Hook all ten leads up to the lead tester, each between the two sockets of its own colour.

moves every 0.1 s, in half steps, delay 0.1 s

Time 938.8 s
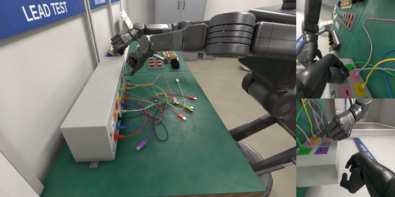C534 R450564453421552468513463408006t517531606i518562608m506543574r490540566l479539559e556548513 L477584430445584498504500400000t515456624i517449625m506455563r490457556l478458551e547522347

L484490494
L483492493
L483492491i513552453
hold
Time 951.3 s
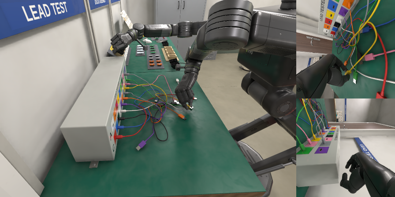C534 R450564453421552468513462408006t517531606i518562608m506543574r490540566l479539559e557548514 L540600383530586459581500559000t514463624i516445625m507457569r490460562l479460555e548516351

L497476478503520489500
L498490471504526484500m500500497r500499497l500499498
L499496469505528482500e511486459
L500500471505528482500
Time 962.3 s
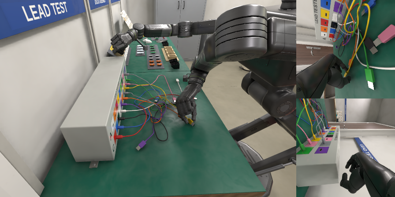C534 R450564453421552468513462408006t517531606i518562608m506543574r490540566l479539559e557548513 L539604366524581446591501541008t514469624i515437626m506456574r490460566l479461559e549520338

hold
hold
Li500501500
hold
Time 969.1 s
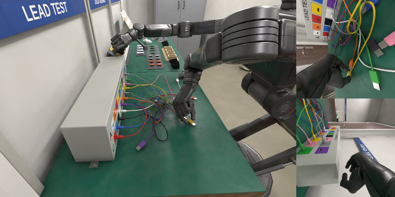C534 R450564453421552468513462408006t517531606i518562608m506543574r490540566l479539559e557548513 L538603366537580452589485543007t515469624i515437626m506456574r490460566l479461559e550520332

L501502498t500496500i501507499
L504504499503500495500t499496500i501508499
Lt500495500
Lt500495500i500502500
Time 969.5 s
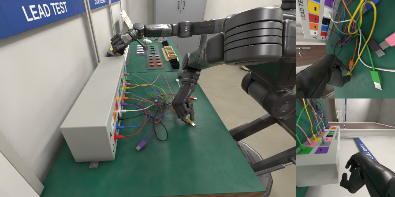C534 R450564453421552468513463408006t517531606i518562608m506543574r490540566l479539559e557548513 L537603365540579454588480543001t515465625i516442626m506456574r490460566l479461559e551520330

Lt500495500
Lt500494500i500500499
Lt501496498i501507498
Lt502493497i502512497m500500497r500500498l500500498
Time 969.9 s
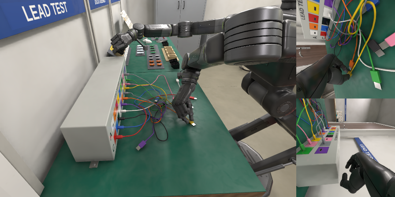C534 R450564453421552468513462408006t517531606i518562608m506543574r490540566l479539559e557548513 L538603366541579454588480543000t514461625i516442626m506456574r490460566l479461559e551520330

Lt502492496i502513496r500500497l501500497
Lt502491497m500500497
Li502510497m500500497r500500497l501499497
Lm500500497r500500497
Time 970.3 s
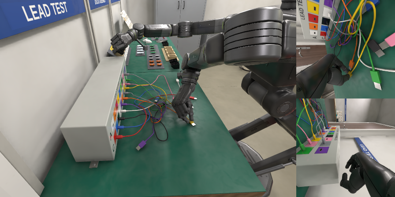C534 R450564453421552468513462408006t517531606i518562608m506543574r490540566l479539559e557548513 L538603366541579454588479543000t513462624i516445626m506456571r490460563l479461557e551520330

Lt502492498i501507498l500500498
L506502500499500504500t501497499i500503499m500500501r500500501l500501500e498494513
L509502502497500509500t500501500i500499500m500500502l500500502e496494516
L511502503493500512500l500500502
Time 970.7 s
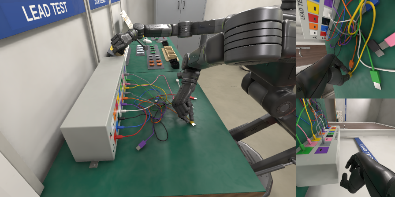C534 R450564453421552468513463408006t517531606i518562608m506543574r490540566l479539559e557548514 L538603366540579454588480543000t513462625i516445626m506456569r491460561l479461555e551519331

L511504503493500512500t501502500i500498500r500500501
L511504501493500512500t501503500i500498499
L511506501494500514500t501506500i500496499
L508506500494500514500t502507500i499495499m500500502r500500502l500500501
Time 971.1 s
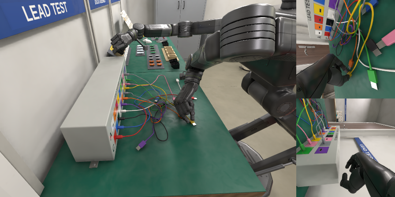C534 R450564453421552468513462408006t517531606i518562608m506543574r490540566l479539559e557548513 L539604366533580451589490544000t512463624i516442626m506456570r491460562l479461556e550519334

L506506500493500512500t503508501l500500502
L506506498495500510500t505508502m500500502
Lt506506502i500500501m500500502r499500502l500500502
L503504497t508503501
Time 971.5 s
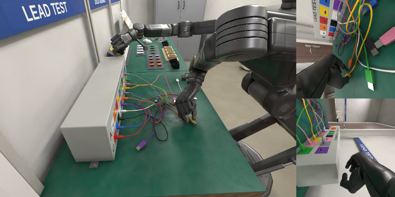C534 R450564453421552468513462408006t517531606i518562608m506543574r490540566l479539559e557548513 L539604367527581447590499544007t511469624i515438625m506456573r491460564l479461558e549520338

Li500501500
Li500501500
Lt502491498i501506498m500500499
Lt501489498i501508498m500500498r500500498l501500498
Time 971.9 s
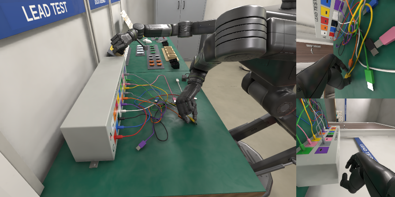C534 R450564453421552468513462408006t517531606i518562608m506543574r490540566l479539559e557548513 L539604367526581447590500544011t514473625i515439626m506456574r490460566l478461559e549520338

Lm500500497r500500497
Ll500500497
Lt500496499i501507498m500500497r500499498
L504502499501500498500t500495499i501508498m500500497r500499498l500499498
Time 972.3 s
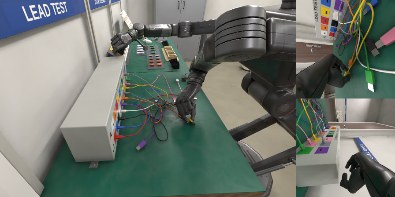C534 R450564453421552468513463408006t517531606i518562608m506543574r490540566l479539559e557548513 L539604366526581447590501544000t515464623i516441625m506456571r490460563l479461557e549520338

L503502497505500494500t501494498i502510497m500500497r500500497l501499498
L501500498505500490500t500496499i501508498m500500497r500500497l501499498
L499498496507500488500t500498500i501506499m500500497l500499498
L499498496507500488500t500499500i501504499r500499498l500499498
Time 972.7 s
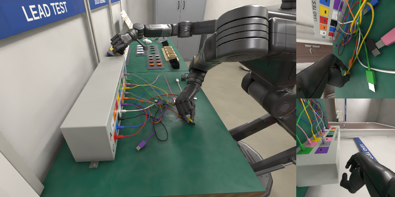C534 R450564453421552468513462408006t517531606i518562608m506543574r490540566l479539559e557548513 L539604366528581448590497544000t516463623i516443625m506456568r490460560l479460555e549520337

L499498496507500488500t500499500i500502499r500499499l500500499
L501498498505500490500t500499500i500500499m500500501r500499501l501501501
Lt500501500m500501502r500500502l501501502
Lt500499500m500501503r500500503l500501502
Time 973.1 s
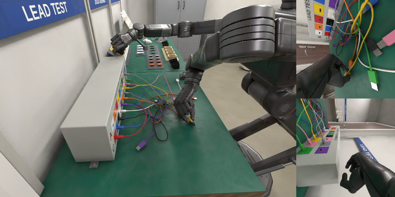C534 R450564453421552468513462408006t517531606i518562608m506543574r490540566l479539559e557548513 L538604366535580451589488544000t515465624i516444625m507456566r490459559l478459553e550519334

Lt500499500i500500501m500500503r500501502l500501502
Lt500499500r500501502
Lm500500502l501500502
Lr500500501
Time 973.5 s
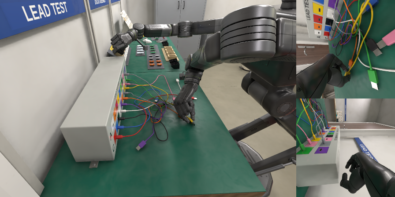C534 R450564453421552468513462408006t517531606i518562608m506543574r490540566l479539559e557548513 L538604366535580451589488544000t515465624i516443625m507456570r490459562l478461556e550519333

Li500501500m500500502r500500501
hold
hold
L501498498499500502500m500500499
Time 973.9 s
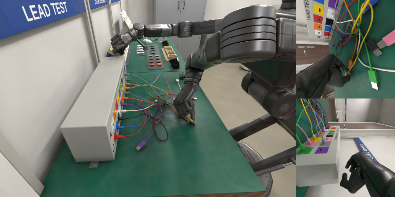C534 R450564453421552468513462408006t517531606i518562608m506543574r490540566l479539559e557548513 L538604366535580451589488544000t515465624i516444626m507456572r490460563l479460557e550519333

L499498498498500507500t500501500i500499500
L499500496495500510500i500498500
L497500497493500512500t500502500i500498500
L499500496493500512500t500503500i500497500
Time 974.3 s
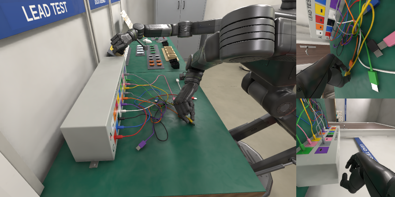C534 R450564453421552468513463408006t517531606i518562608m506543574r490540566l479539559e557548513 L538604366532581450589492544002t515466624i516443626m507456571r490460563l479460557e550519334

L499500498495500512500t500505500i499494500
Lt500507500i499492500m500500502r500500501l500500501
Li499492500r500500502l500500502
Lt500502500
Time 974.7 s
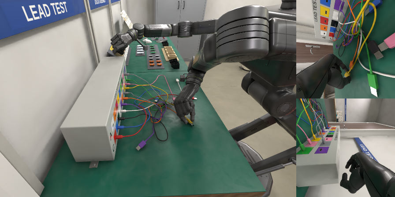C534 R450564453421552468513462408006t517531606i518562608m506543574r490540566l479539559e557548513 L537604366526581447590500544009t515471624i516438625m507456571r490460564l479460558e549520337

Li500498500m500500502
Lr500500501
hold
hold
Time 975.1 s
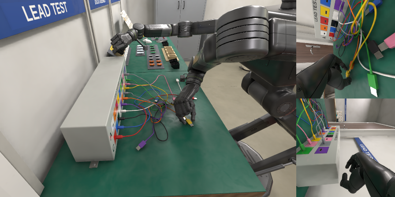C534 R450564453421552468513462408006t517531606i518562608m506543574r490540566l479539559e557548513 L537604366526581447590500544014t515473624i515433625m507456574r490460566l479460559e549520337

L501500498503508495500t500495500i500504500
L499500496503514491500i500505500
L499500498504510493500t500495500i500505500
Lt500496500i501506500
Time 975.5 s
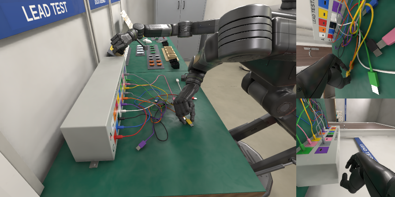C534 R450564453421552468513462408006t517531606i518562608m506543574r490540566l479539559e557548513 L537604365526580447592496539009t515469624i515435626m507456574r490460566l479460559e549519335

Lt500496500i501506500
Lt500496500i501508499
Lt500496500i501509499
Lt501495498i502509497
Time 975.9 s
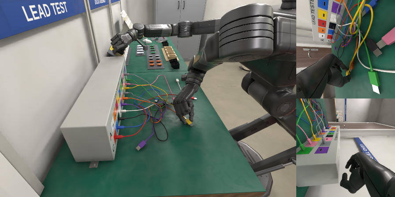C534 R450564453421552468513462408006t517531606i518562608m506543574r490540566l479539559e557548513 L536604365526581447592496539004t515466625i515438626m507456574r490460566l479460559e550519335

Lt501484494i503519493m500500497r500500498l500500498
Lt503474489i505527488r500500497
Lt503472488i505528487m500500497l501500497
Lm500500497r500500497
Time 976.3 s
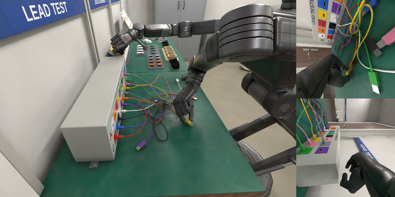C534 R450564453421552468513462408006t517531606i518562608m506543574r490540566l479539559e557548513 L536604365526581447592495539002t515465624i516440626m507456572r490460564l479460558e550519335

Lm500500497r500500497l501499498
Lm500500497r500500497l500500498
Lt504473488m500500497r500500497l500500498
L504502499
L504498499m500500497r500499497l500499498
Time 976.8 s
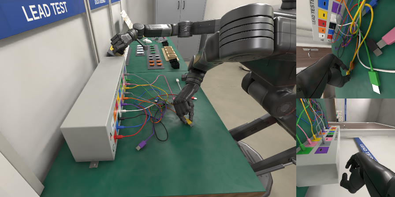C534 R450564453421552468513463408006t517531606i518562608m506543574r490540566l479539559e557548513 L537604365526581447592496539002t515465624i516440626m507456568r490460560l479460554e550519335

L504490499
L504482499501500502500i504529486m500500497l500499498e503482503
L502474499497500505500t503480493i502522491r499499498e502480508
L502470499496500507500t503488496i501514495m500499498l500499498
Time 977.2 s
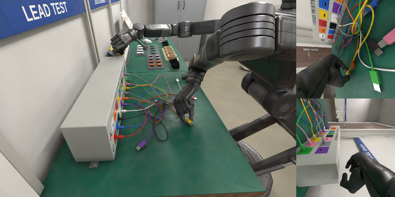C534 R450564453421552468513462408006t517531606i518562608m506543574r490540566l479539559e557548513 L537602365526581447592495539002t515464624i517440626m507456565r491459557l479459552e550517335

L504476499498500507500r499499499l500499499
Lr500498499
hold
L501498498
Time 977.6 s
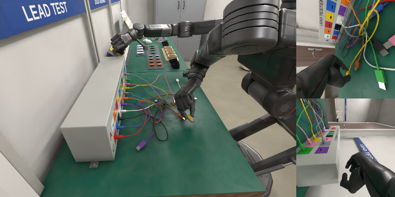C534 R450564453421552468513462408006t517531606i518562608m506543574r490540566l479539559e557548513 L537598365523581446592500539003t516466624i516440626m507455563r490458556l478458551e550515335

hold
L502498499
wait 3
R505496475501500502500 L497492497498510501500
R506494450e491514484 L492486494498520501500
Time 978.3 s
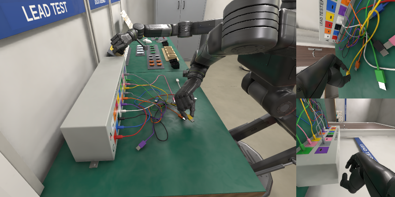C534 R450564453421552468512463408006t517531606i518562608m506543574r490540566l479539559e557548513 L537598365523581446592500538003t516466624i516440626m507455563r490457555l478458551e550515335

R507490420499498504500e486514473 L489480491498528501500
R510488407498498507500e482510470 L486478488499532498500
R510488397498498507500e479500465 L484474488498536499500
R510490395500498506500 L484476488498538501500
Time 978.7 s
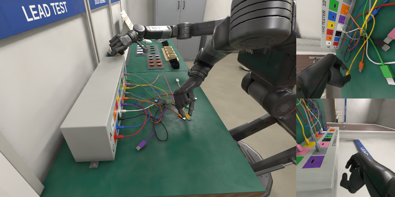C534 R451563438420549467515462409006t517531606i518562608m506543574r490540566l479539559e555550510 L533594364512580441598500519003t516466624i516440626m507455563r490457555l478458551e552511332

R510488395500496506500 L483476491498538501500
R512488394500496506500 L483476491498538501500
R511488392498498507500e474492447 L479476492498538501500
R510488395498498507500 L479480494498536501500e524490455
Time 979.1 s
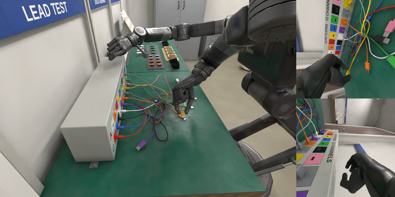C534 R453561417419546465518463409006t517531606i518562608m506543574r490540566l479539559e550550501 L529590362496579439600500493003t516466624i516440626m507455563r490457555l478458551e556505326

R509488405 L477484499498536501500e521508452
R509490418499498504500 L473486502498538501500e522518447
R506490438499498504500 L470486505499538502500e522526443
R506496456 L470488505499538502500t500484495i502516495e524532442
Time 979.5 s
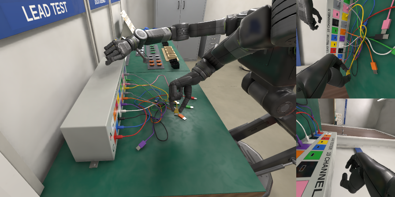C534 R454559398418543463521462410006t517531606i518562608m506543574r490540566l479539559e545547491 L523587362480578440595500468003t516466624i516440626m507455563r490457555l478458551e561505317

R504494478 L470488505499538502500t500486495i502514495e527526446
L470488505498538501500t501483494i503517494e529516451
L470488505498538501500t502480493i504520492
L472488504499536502500t502483494i503517493e528512462
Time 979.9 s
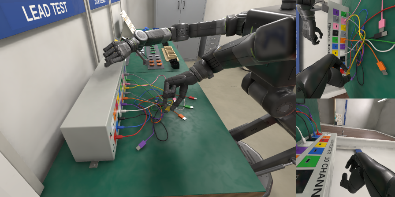C534 R454559394417542463521463410006t517531606i518562608m506543574r490540566l479539559e544546487 L516585363465577447583500445003t516465624i517440626m507455563r490457555l478458551e566510307

L472488504499536502500t502480493i502520492e529522458
L470488505501538502500t503478491i502523490e530518462
L468488505501538502500t502480492i501520492
L468490505498538501500t503477491i504522491
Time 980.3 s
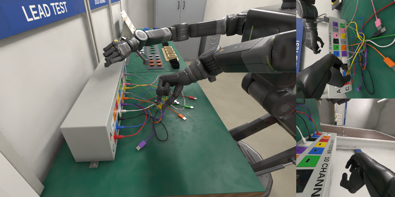C534 R454559394417542463521463410006t517531606i518562608m506543574r490540566l479539559e544546487 L509583364451576457567500425003t516465624i515440626m507455563r490457555l478458551e572513299

R502498501 L467492510498538501500t503475489i505525489e514506485
L466494512500538500500t503472488i505528488e510514486
L464498513501538502500t503471487i506529487e503504497
L463498515501538502500i506529486e495488510
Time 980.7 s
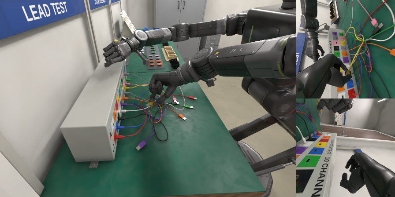C534 R454559394417542463521463410006t517531606i518562608m506543574r490540566l479539559e544547487 L502582366442575470545500411002t516465624i516440626m507455563r490457555l478458551e575513296

L462500518501538502500e487466525
L462498518501536502500t502478492i504523491
L459500517501536502500t501487495i502514495
L457498515501536502500
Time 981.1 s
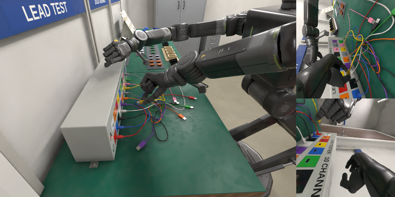C534 R454559394417542463521463410006t517531606i518562608m506543574r490540566l479539559e544546487 L493582370435575486521500402003t516465624i516440626m507455563r490457555l478458551e573508300

L449496511503532503500e465456569
L446496508506526505500e468494545
L455502503504520501500e470520526
L463502501504514501500e477524515
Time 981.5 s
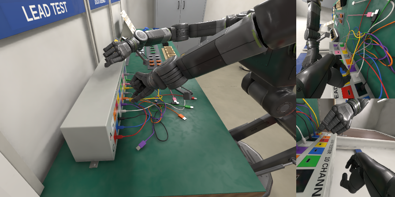C534 R454559394417542463521463410006t517531606i518562608m506543574r490540566l479539559e544547487 L483582372432573501501502400003t516466624i515440626m507455563r490457555l478458551e567500311

L479498500e485520507
Le494510502
L501496502
hold
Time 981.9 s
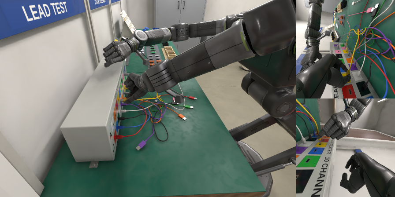C534 R454559394417542463521463410006t517531606i518562608m506543574r490540566l479539559e544546487 L479583372432573505496504400003t516466624i515440626m507455563r490457555l478458551e564503313

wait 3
L502496501
hold
L503496503
R503496503 L501496504
hold
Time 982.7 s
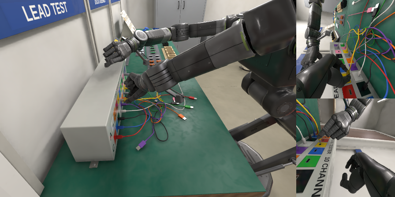C534 R454559394417542463521463410006t517531606i518562608m506543574r490540566l479539559e544546487 L479582372432573505496504400003t516466624i515440626m507455563r490457555l478458551e564503313

hold
hold
L499498502504498501500
L495500504508498500500
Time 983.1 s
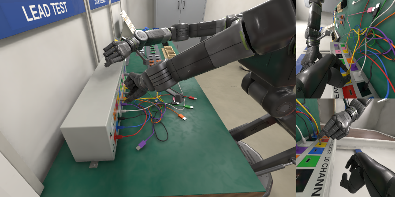C534 R454559394417542463521463410006t517531606i518562608m506543574r490540566l479539559e544546487 L479582373432573505496504400003t516466624i515440626m507455563r490457555l478458551e564503313

L494500502508498500500
R502498501 L494498500
L496498501
L496498501
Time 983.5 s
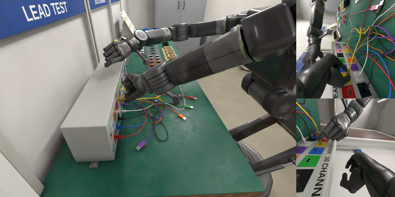C534 R454559394417542463521463410006t517531606i518562608m506543574r490540566l479539559e544546487 L477583373432573508498508400003t516466624i515440626m507455563r490457555l478458551e564506312

hold
L498496501
L498496501
L498496501t500486496
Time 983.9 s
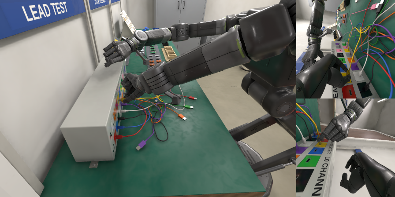C534 R454559394417542463521463410006t517531606i518562608m506543574r490540566l479539559e544546487 L476583373432573508497508400003t516466624i515440626m507455563r490457555l478458551e563506312

hold
Lt500484495i503516495
Lt500481493i503518493
Lt501479492i504521492
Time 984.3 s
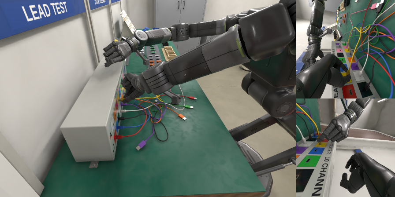C534 R454559394417542463521463410006t517531606i518562608m506543574r490540566l479539559e544546487 L476583373432573508497508400003t516465624i516440626m507455563r490457555l478458551e563506313

Lt501476491i504525490
Lt502474489i505527488
L501498502t500481493i501520492
Lt501479492i502521491
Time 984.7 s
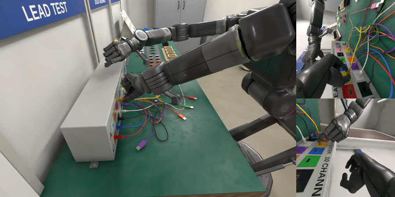C534 R454559394417542463521463410006t517531606i518562608m506543574r490540566l479539559e544547487 L476583373432573508498508400002t516465624i516440626m507455563r490457555l478458551e563506313

Lt501476491i504524490
Lt502472488i505528487
L499500502t502471487i502529486
L497500505
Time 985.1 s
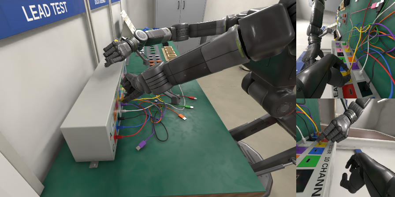C534 R454559394417542463521463410006t517531606i518562608m506543574r490540566l479539559e544547487 L476583373432573508498508400002t516465624i517440626m507455563r490457555l478458551e563506313

L495500504
L494500502
L494500500e496512499
L492500500e495516497
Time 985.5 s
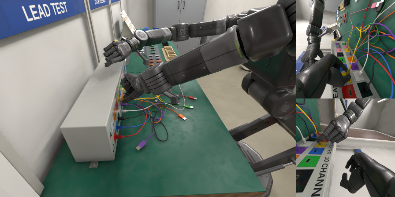C534 R454559394417542463521463410006t517531606i518562608m506543574r490540566l479539559e544547487 L475583373432573508497508400002t517465624i516440626m507455563r490457555l478458551e563507313

L490500501
hold
hold
hold
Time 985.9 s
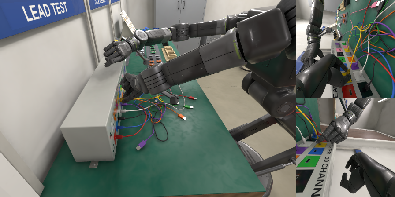C534 R455559394417542463521463410006t517531606i518562608m506543574r490540566l479539559e544547487 L475583373432573508497508400002t518464624i516440626m507455563r490457555l478458551e562508313

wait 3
L493498496501506502500
L492498494501512502500t499472488i505530486
L490498495e495516497
L489500497e496514499
